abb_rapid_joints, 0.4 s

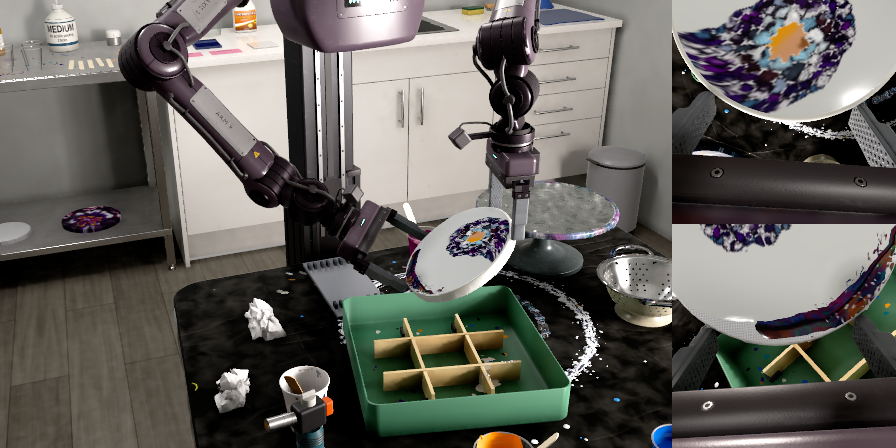R joints 49 56 -113 97 27 0 81, 467 -126 195, 62 64 -45, 54 -77 -34, 110. L joints 87 -8 -110 41 -75 12 29, 578 -18 294, -1 1 -100, -92 39 1, 110. Torso joints 930. Base. Camera 1480 -822 819, -80 43 -41, 48 87 -2
T_ROB_R: MoveAbsJ [49.0,56.4,-113.1,97.3,27.3,0.0,81.3], vmax, fine, tool0;
T_ROB_R: g_MoveTo 110.0;
T_ROB_L: MoveAbsJ [86.8,-8.3,-110.0,41.0,-75.2,12.3,28.7], vmax, fine, tool0;
T_ROB_L: g_MoveTo 110.0;
Set_torso [930.5];
Set_base [0.0,0.0,0.0];

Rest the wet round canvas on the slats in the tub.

T_ROB_R: MoveAbsJ [50.6,56.6,-113.0,97.0,25.4,2.9,81.2], vmax, fine, tool0;
T_ROB_L: MoveAbsJ [85.8,-9.3,-109.9,38.9,-75.9,14.4,28.4], vmax, fine, tool0;
T_ROB_L: g_MoveTo 109.9;
